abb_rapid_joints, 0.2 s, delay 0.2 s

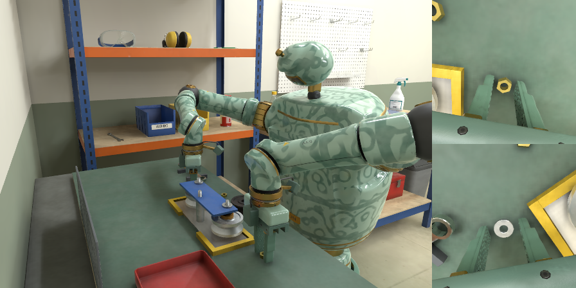R joints 121 47 -110 124 -110 93 -109, 427 -184 34, -1 1 -100, 42 91 0, 40. L joints 134 47 -126 122 126 -83 84, 439 216 34, -1 1 -100, 10 99 1, 28. Torso joints 236. Base. Camera 822 716 446, -45 -85 -26, -88 47 0
T_ROB_R: MoveAbsJ [121.0,46.6,-109.8,123.5,-109.6,92.8,-109.0], vmax, fine, tool0;
T_ROB_R: g_MoveTo 39.7;
T_ROB_L: MoveAbsJ [133.6,46.6,-125.7,121.9,126.1,-82.7,84.3], vmax, fine, tool0;
T_ROB_L: g_MoveTo 28.4;
Set_torso [235.5];
Set_base [0.0,0.0,0.0];

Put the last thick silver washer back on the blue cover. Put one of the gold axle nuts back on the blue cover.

T_ROB_R: MoveAbsJ [121.0,46.5,-109.8,123.6,-109.6,92.7,-108.9], vmax, fine, tool0;
T_ROB_R: g_MoveTo 0.0;
T_ROB_L: MoveAbsJ [133.4,46.5,-125.7,121.7,125.9,-82.6,84.2], vmax, fine, tool0;
T_ROB_L: g_MoveTo 0.4;
